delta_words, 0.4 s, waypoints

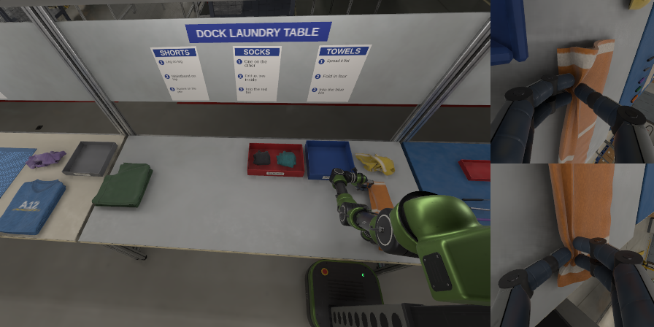R 654 1217 305, 70 71 -5, 71 -71 -5, 2, tips 0 -10 144, 12 9 146, -12 9 147. L 677 1217 615, 70 71 -6, 71 -71 -6, 1, tips 0 11 145, 12 -6 146, -12 -7 145. Base. Camera 1248, -4 83 55, 100 5 0

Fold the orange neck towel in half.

R right 0 open 27t500486502i500513500m500514500 L right 0 tipaway 0 open 29t500512501i500484501m500484502 B500500500
